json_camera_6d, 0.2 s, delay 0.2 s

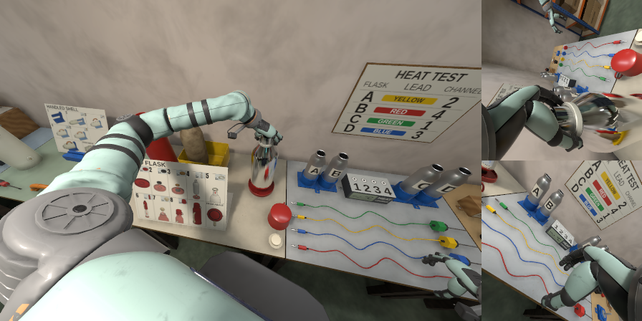R 508 307 424, 5 67 74, 36 -70 61, 59, tips 13 3 105, 17 75 105, 3 75 105. L 102 -76 615, 16 29 94, -94 -25 24, 56, tips 12 -1 104, 17 -70 105, 3 -70 105. Base. Head 27 47. Camera 741, -2 -66 -75
{"right": {"position": [0.508, 0.307, 0.424], "rotation": [-0.932, -0.231, 0.279, 0.358, -0.704, 0.613], "gripper": 0.059, "thumb": [0.013, 0.003, 0.105], "index": [0.017, 0.075, 0.105], "middle": [0.003, 0.075, 0.105]}, "left": {"position": [0.102, -0.076, 0.615], "rotation": [-0.301, 0.923, -0.238, -0.940, -0.246, 0.236], "gripper": 0.056, "thumb": [0.012, -0.001, 0.104], "index": [0.017, -0.070, 0.105], "middle": [0.003, -0.070, 0.105]}, "base": [0.000, 0.000, 0.000], "head": [0.466, 0.818]}

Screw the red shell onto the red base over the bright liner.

{"right": {"position": [0.456, 0.302, 0.447], "rotation": [-0.992, 0.023, 0.128, 0.067, -0.750, 0.658], "gripper": 0.060, "thumb": [0.013, 0.003, 0.104], "index": [0.017, 0.076, 0.105], "middle": [0.003, 0.076, 0.105]}, "left": {"position": [0.091, -0.109, 0.580], "rotation": [-0.205, 0.939, -0.275, -0.972, -0.163, 0.168], "gripper": 0.077, "thumb": [0.012, 0.008, 0.103], "index": [0.017, -0.085, 0.105], "middle": [0.003, -0.085, 0.105]}, "base": [0.000, 0.000, 0.000], "head": [0.465, 0.818]}
